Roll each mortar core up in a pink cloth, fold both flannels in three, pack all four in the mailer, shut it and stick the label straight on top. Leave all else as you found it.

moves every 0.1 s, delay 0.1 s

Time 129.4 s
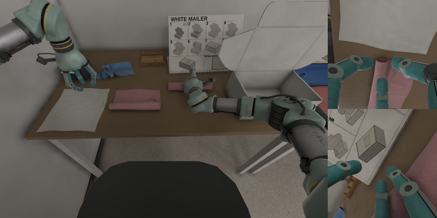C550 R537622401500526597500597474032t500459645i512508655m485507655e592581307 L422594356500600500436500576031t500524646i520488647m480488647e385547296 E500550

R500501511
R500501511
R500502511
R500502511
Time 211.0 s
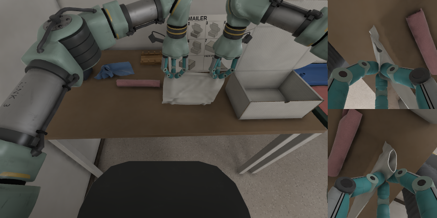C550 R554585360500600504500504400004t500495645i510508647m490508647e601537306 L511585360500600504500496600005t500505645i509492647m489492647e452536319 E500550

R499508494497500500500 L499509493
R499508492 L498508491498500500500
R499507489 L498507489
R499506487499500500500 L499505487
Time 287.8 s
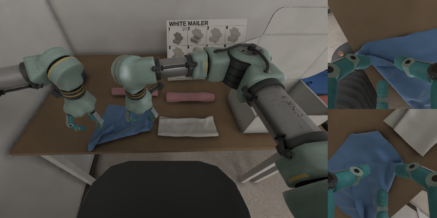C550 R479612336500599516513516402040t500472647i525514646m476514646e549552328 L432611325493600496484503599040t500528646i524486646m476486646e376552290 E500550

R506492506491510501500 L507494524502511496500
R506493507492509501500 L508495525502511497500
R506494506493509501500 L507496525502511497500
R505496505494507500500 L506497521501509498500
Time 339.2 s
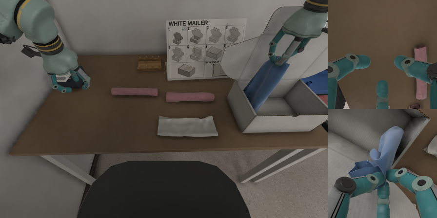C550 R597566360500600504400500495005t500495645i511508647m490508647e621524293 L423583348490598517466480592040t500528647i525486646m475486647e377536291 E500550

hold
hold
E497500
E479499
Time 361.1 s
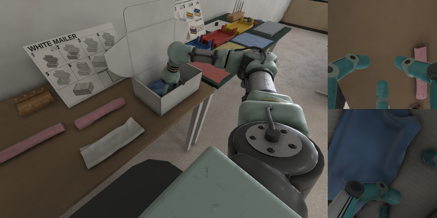C548 R507623402483597519567526430086t500517621i560535646m444536646e578559355 L367581267481598506414480546040t500528647i525486646m475486647e371533195 E458548

R505478494496500497500
R503474496498500498500t500500498
R502473497t500500499
R502471498499501499500t500500499
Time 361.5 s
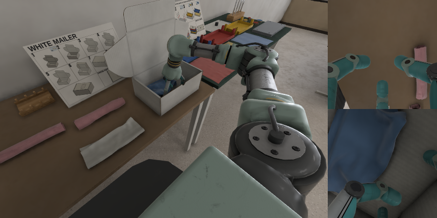C548 R509617399487598514568519429088t500517619i560535647m441535647e578557355 L367581267481598506414480546040t500528647i525486646m475486647e371533195 E458548

R501470499499503500500e496486503
R501467501499508501500
R500467502499513502500t500500501
R500469502498516503500
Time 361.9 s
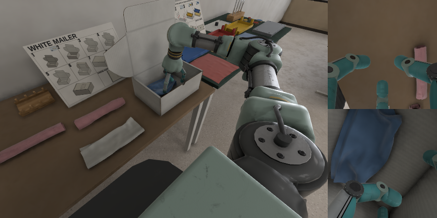C548 R509606399488598513565518426088t500517618i560535647m441535647e578552356 L367581267481598506414480546040t500528647i525486646m475486647e371533195 E458548

R499472503498518503500t500500501
R499475503498519503500t500500501
R499477504498520503500t500500502
R500478504499520504500
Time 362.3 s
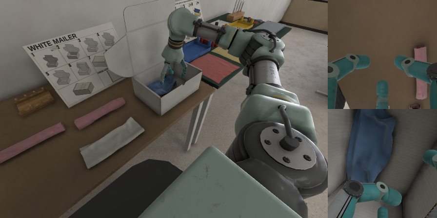C548 R509596401487598514548518414088t500518619i560535647m441535647e577548356 L367580267481598506414480546040t500528647i525486646m475486647e371533195 E458548

R499480504499519504500t500500502
R499483503499515503500
R499487502499511502500t500500498
R499492501500507501500t500499499
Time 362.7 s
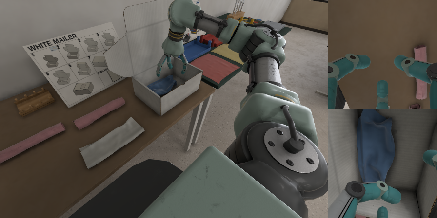C548 R509590403486598515526518405088t500517622i560535647m441535647e576546357 L367580267481598506414480546040t500528647i525486646m475486647e371533195 E458548

R500496500t500499499
Rt500500498
hold
hold
Rt500495506i492495501m508495501
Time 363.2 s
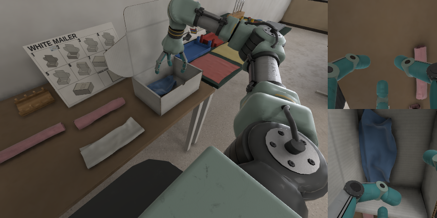C548 R509588403486598516520518404088t500517618i560535647m441535647e575545357 L367580267481598506414480546040t500528647i525486646m475486647e371533195 E458548

Rt500487514i486492502m513492502
Rt500491506m512493502
Rt500492504i490494502m510494502
Rt500492503i490494502m510494502
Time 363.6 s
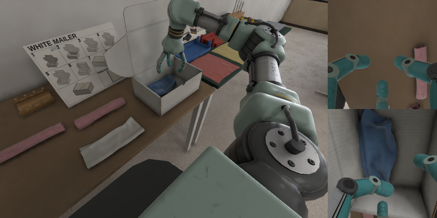C548 R509588403486598516520518404062t500507628i548528649m452528649e575545357 L367580267481598506414480546040t500528647i525486646m475486647e371533195 E458548

Rt500490505i490494501m510494501
Rt500490505i490494501m510494501
Rt500489504i490494500m510494500
Rt500490503i490494500m510494500
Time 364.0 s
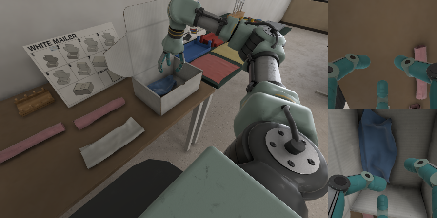C548 R509588403486598516520518404043t500495633i536521650m464521650e575545357 L367580267481598506414480546040t500528647i525486646m475486647e371533195 E458548

Rt500492501i490494499m510494499
Rt500489503i490494499m510494499
Rt500477510i490494499m510494499
Rt500478509i491495499m509494499
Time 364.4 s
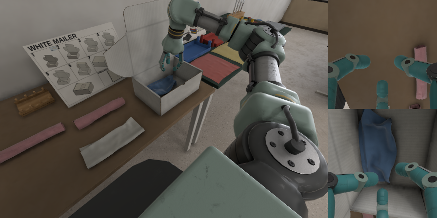C548 R509588403486598516520518404033t500482637i524514650m476514650e575545357 L367580267481598506414480546040t500528647i525486646m475486647e371533195 E458548

Rt500479506i490495498m510494498
R500498500499503500500t500486502i490494497m510494497
R500499501498508501500i493496498m507496498
R500499503497513501500
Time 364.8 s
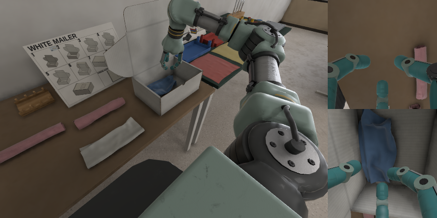C548 R509588403486598515518518403032t500457646i513507647m487507647e575545357 L367580267481598506414480546040t500528647i525486646m475486647e371533195 E458548

R500500505496518501500
R500500507495520500500
R501501507495521500500
R500502507495521500500
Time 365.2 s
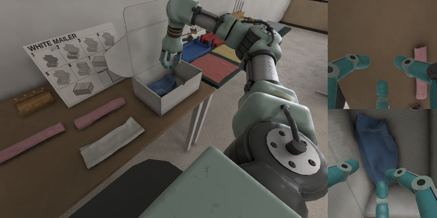C548 R509589406489599513497512401030t500455646i510506647m490506647e573544358 L367580267481598506414480546040t500528647i525486646m475486647e371533195 E458548

R501503507496522500500
R501504507496522500500
R501506507496521500500
R500508508495521499500
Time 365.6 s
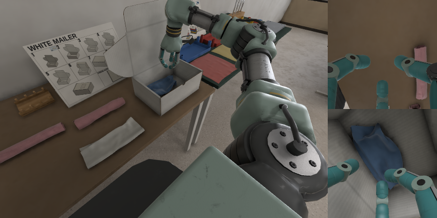C548 R509590408492599510471507405030t500455646i510506647m490506647e569543359 L367580267481598506414480546040t500528647i525486646m475486647e371533195 E458548

R500509508495521499500
R500511509495521498500
R501514509496520498500
R501517508497518498500
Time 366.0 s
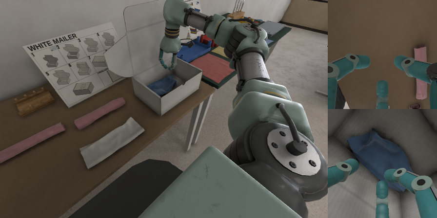C548 R509594412495600505448502415030t500455646i510506647m490506647e564543360 L367580267481598506414480546040t500528647i525486646m475486647e371533195 E458548

R501519507497515498500
R501521506497513498500
R501521506498511498500
R501518504499508498500
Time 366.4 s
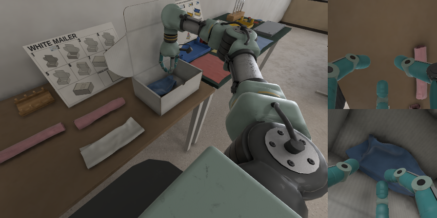C548 R509602415498600501433500426030t500455646i510506647m490506647e559546361 L367580267481598506414480546040t500528647i525486646m475486647e371533194 E458548

R501513503499505498500
R501507501499503499500
hold
hold
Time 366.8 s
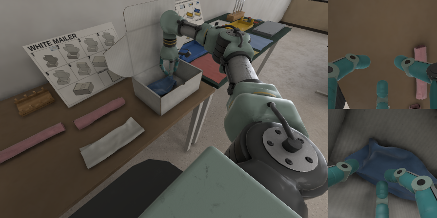C548 R510607416500600500428500431030t500455646i510506647m490506647e556548362 L367580267481598506414480546040t500528647i525486646m475486647e371533194 E458548

hold
R500502499501500500500
R499506500501500501500
R499512501501500501500
R499516503502500501500
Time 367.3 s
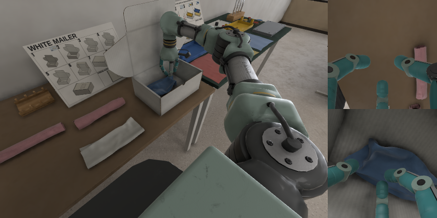C548 R509608416500600500428500431030t500455646i510506647m490506647e556549362 L367580267481598506414480546040t500528647i525486646m475486647e371533194 E458548

R499518503502500502500
R499519503502500502500e495508501
R499519503502500502500
R499520503
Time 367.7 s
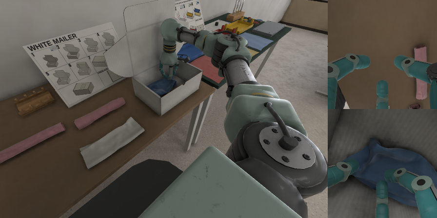C548 R509615418498600502428500431030t500455646i510506647m490506647e556552362 L367581267481598506414481546040t500528647i525486646m475486647e371533194 E458548

R500518501502500501500
R500515500
R501511500
R500508499
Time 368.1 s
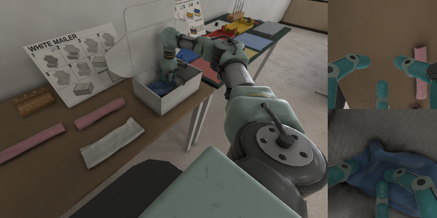C548 R509622419497600504428500431030t500455646i510506647m490506647e555555362 L367581267481598506414480546040t500528647i525486646m475486647e371534194 E458548

R500506499
R500505499
R500504499
hold
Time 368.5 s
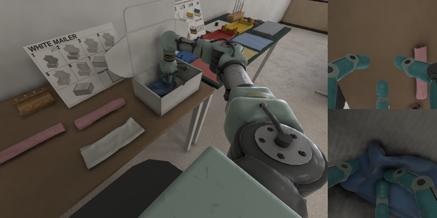C548 R508625419497600504428500431030t500455646i510506647m490506647e555557362 L367581267481598506414480546040t500528647i525486646m475486647e371534194 E458548

R501501498
R501500498
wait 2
Rt500511501
Rt500506504
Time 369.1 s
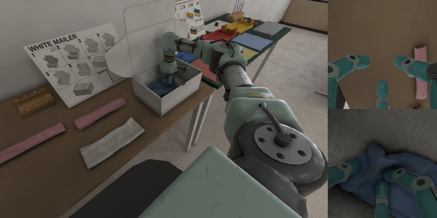C548 R508626419496600504428500431029t500455646i510506647m490505647e555557362 L367581267481598506414480546040t500528647i525486646m475486647e371534195 E458548

Rt500508503
Rt500510501
Rt500513500
Rt500514499
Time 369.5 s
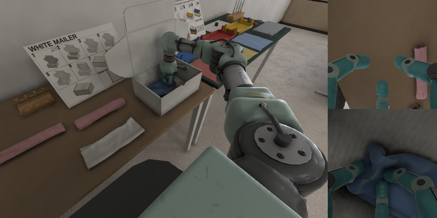C548 R509626419497600505428501431023t500464649i510506647m490505647e555557362 L367581267481598506414480546040t500528647i525486646m475486647e371534195 E458548

Rt500514498
Rt500515497
R500501498t500514497
Rt500514496
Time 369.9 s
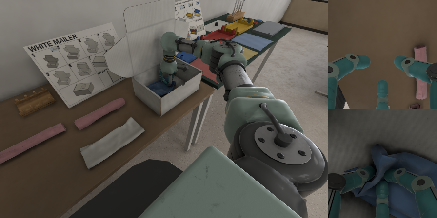C548 R508626419497600505428501431012t500482648i510506647m490506647e555557362 L367581267481598506414480546040t500528647i525486646m475486647e371534195 E458548

Rt500514496
Rt500511496
hold
hold
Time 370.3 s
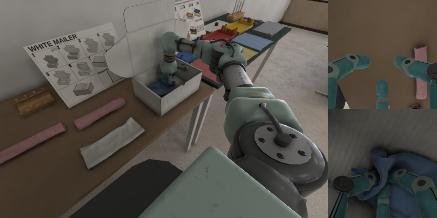C548 R508626419497600504428501431007t500491646i510508647m490508647e555557362 L367581267481598506414480546040t500528647i525486646m475486647e371534195 E458548

R500497497
R500493497
R500488496
R499483495
R499480494
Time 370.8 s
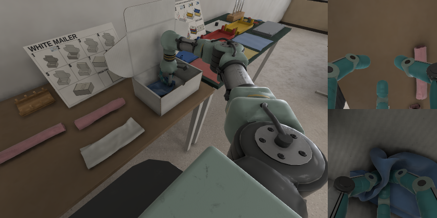C548 R508624418497600504428500431007t500492646i510508647m490509647e555556362 L367581267481598506414481546040t500528647i525486646m475486647e371534194 E458548

R498479494
R498480494
R498479494
R498478493
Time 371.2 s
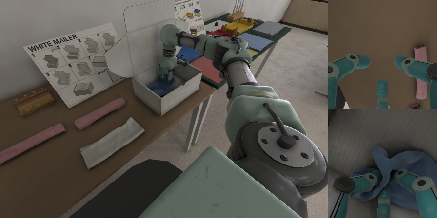C548 R507617417497600504428500431007t500492646i510508647m490509647e557553362 L367581267481598506414480546040t500528647i525486646m475486647e371534194 E458548

R498474492
R496471490
R495469489
R495468488500501501500
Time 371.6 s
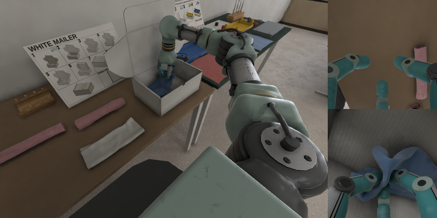C548 R507608414497600504428500431007t500492646i510508647m490509647e559550361 L367581267481598506414480546040t500528647i525486646m475486647e371534194 E458548

R495468488
R495468488
R495468488501501501500
R495468488e498482500
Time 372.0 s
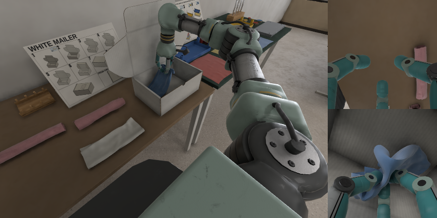C548 R505598410496600505427500432007t500492646i510508647m490509647e560545361 L367581267481598506414480546040t500528647i525486646m475486647e371534194 E458548

R495468488
R495467489
R495467489501500501500
R495467489
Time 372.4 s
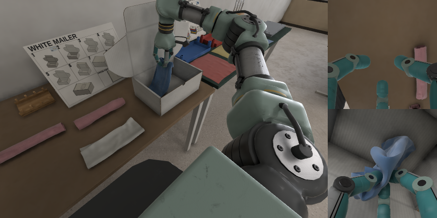C548 R503586407495600506427500432007t500492646i510508647m490509647e561539361 L367581267481598506414480546040t500528647i525486646m475486647e371534194 E458548

R495466489501501501500
R495465489
R496465489501500501500
R496465489
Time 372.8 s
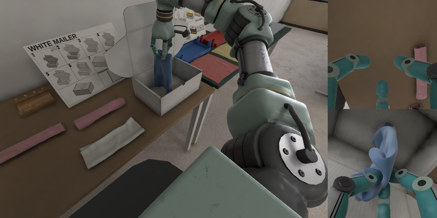C548 R501575403494600507426500433007t500492646i510508647m490509647e561533360 L367581267481598506414480546040t500528647i525486646m475486647e371534194 E458548

R496465490501500501500
R496464490501500501500
R496464490502500501500
R496464490502500501500
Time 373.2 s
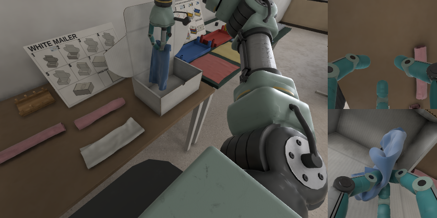C548 R499563400492599508426500433007t500492646i510508647m490509647e560527359 L367581267481598506414480546040t500528647i525486646m475486647e371534195 E458548

R496464490502500501500
R496464490501500502500
R496465491501500502500
R498470492501500501500
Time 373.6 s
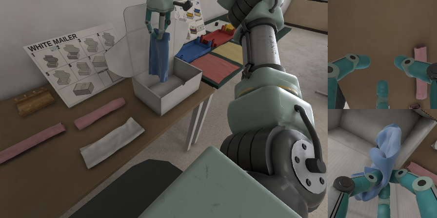C548 R498551397491599510426500433007t500492646i510508647m490509647e559520357 L367581267481598506414480546040t500528647i525486646m475486647e371534195 E458548

R498477494
R499486496501500500500
hold
hold
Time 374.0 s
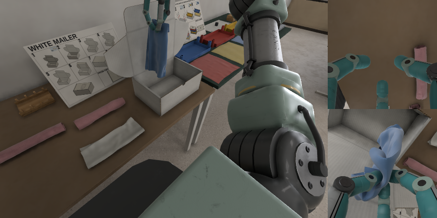C548 R497543396490599511426500433007t500492646i510508647m490509647e558515355 L367581267481598506414480546040t500528647i525486646m475486647e371534195 E458548

hold
hold
hold
hold
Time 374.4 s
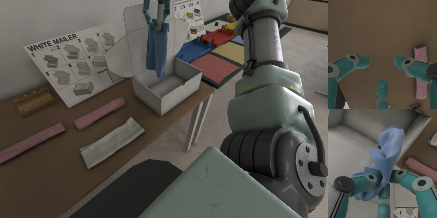C548 R497543396490599512426500433007t500492646i510508647m490509647e558515355 L367581267481598506414480546040t500528647i525486646m475486647e371534195 E458548

hold
hold
hold
hold
